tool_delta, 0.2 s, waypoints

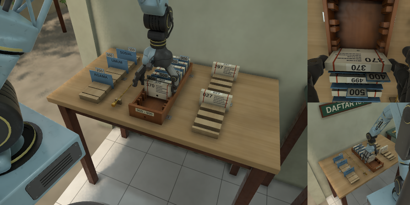R 7 522 741, -1 100 0, -91 -1 40, 119, tips 0 -73 177, 30 95 176, 0 69 179, -30 94 176. Base. Camera 613, -1 64 77, 100 2 0

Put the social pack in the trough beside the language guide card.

R501500511500500500485t500507501i500500500m500489501r500500500 B500500500
